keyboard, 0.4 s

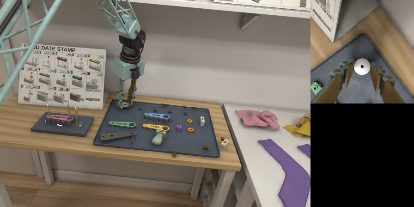R -106 597 992, -9 99 11, 75 0 66, 45. Base. Camera 644, 4 52 86, 100 -8 0

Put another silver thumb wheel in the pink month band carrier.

> a29 r33 s49 q7 x9
